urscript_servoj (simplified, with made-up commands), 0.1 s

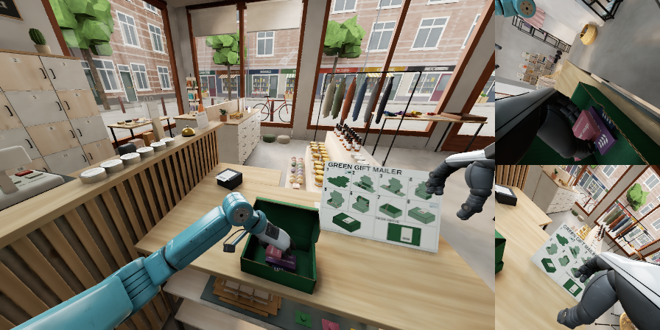R joints 80 42 -30 98 54 -109 30, 553 -300 1170, -1 0 -100, 100 1 -1, 67, tips 15 5 124, 21 88 125, 4 87 125. L joints 48 20 -40 99 56 -76 -50, 519 43 920, 37 0 -93, 2 100 0, 45, tips 15 -12 124, 20 -72 125, 4 -72 125. Torso joints 307. Base. Head 17 26. Camera 156 27 1393, 86 26 -44, 29 -96 0
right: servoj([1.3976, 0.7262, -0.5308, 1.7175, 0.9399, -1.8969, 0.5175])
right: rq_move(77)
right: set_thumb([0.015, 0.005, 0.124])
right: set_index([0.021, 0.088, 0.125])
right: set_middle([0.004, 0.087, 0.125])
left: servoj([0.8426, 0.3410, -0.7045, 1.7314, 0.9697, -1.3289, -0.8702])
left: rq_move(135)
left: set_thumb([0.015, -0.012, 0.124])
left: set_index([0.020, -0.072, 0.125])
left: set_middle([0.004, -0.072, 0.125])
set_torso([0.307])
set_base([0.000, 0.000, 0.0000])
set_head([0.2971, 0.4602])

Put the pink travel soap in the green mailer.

right: servoj([1.3978, 0.7257, -0.5305, 1.7184, 0.9404, -1.8976, 0.5187])
right: rq_move(76)
right: set_thumb([0.015, 0.006, 0.124])
right: set_index([0.021, 0.088, 0.126])
right: set_middle([0.004, 0.088, 0.125])
left: servoj([0.8375, 0.2867, -0.7414, 1.6529, 0.9268, -1.2711, -0.8915])
left: rq_move(174)
left: set_thumb([0.015, -0.024, 0.123])
left: set_index([0.021, -0.065, 0.124])
left: set_middle([0.004, -0.068, 0.124])
set_head([0.2983, 0.4576])
